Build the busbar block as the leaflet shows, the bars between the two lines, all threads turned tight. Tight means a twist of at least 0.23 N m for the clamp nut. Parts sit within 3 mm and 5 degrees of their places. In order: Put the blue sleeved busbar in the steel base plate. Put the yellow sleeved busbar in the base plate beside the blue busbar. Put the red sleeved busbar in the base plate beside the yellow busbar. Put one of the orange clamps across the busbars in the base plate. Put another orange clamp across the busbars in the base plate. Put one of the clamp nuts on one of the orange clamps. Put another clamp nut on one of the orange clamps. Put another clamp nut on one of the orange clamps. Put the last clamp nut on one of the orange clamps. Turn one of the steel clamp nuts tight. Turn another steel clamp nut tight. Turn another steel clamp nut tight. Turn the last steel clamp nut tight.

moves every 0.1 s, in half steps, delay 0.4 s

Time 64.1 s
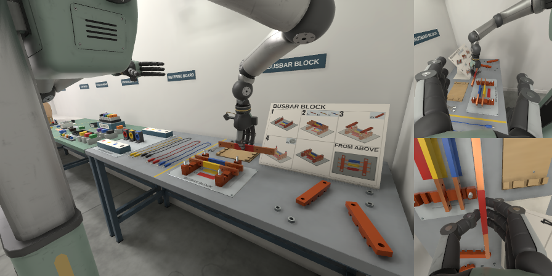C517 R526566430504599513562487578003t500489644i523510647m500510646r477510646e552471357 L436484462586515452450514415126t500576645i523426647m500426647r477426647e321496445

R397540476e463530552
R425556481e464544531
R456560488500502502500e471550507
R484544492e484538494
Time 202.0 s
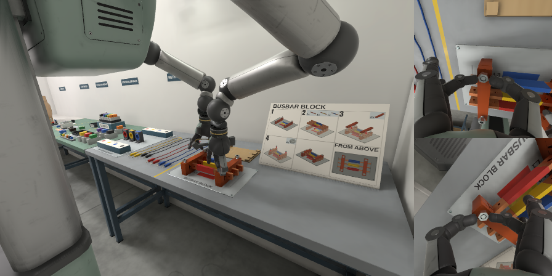C517 R503581403495599512461487591023t500479628i523582643m500520630r477583642e557487345 L489580459488599506588513454024t500522629i523412641m500481630r477415642e437467461

R498498500500412498500i500505495 L498498500502392500500i500494495
R498498499500412498500i500503497m500499500r500502498 L498498499500392500500
R498498499500414500500r500505496 L498498499500392500500
R498498499500414500500 L498500499502390500500
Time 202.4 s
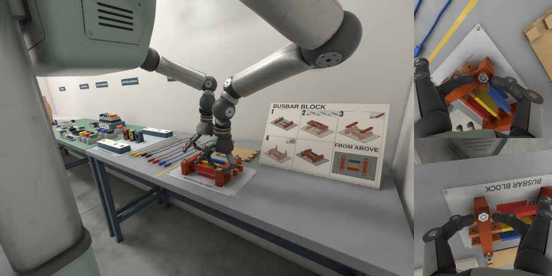C517 R503581402487599506410486541028t500476628i523601631m500522631r477598633e558483347 L489580458488599495590513542028t500524629i523400631m500478630r477399630e433474461

R498498499500412500500e488474544 L498500499501390498500e463522507
R498500499500412498500 L498498499501392498500e464510511
R498498500500412498500 L498498499500390498500
R498498499500414500500 L500498498500392498500
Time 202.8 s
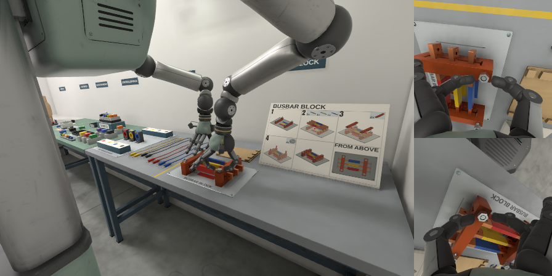C517 R502581402486599498402486486027t500477629i523602629m500522631r477599632e558479354 L489580458494599488539513591027t500523629i523398629m500478630r477398629e427480462

R500498498500414500500 L500498498500392500500
R500500498500414498500 L500498498502392500500
R500498498500414498500 L498500499501390498500
R498498499500414500500e479474540 L500498498501390498500
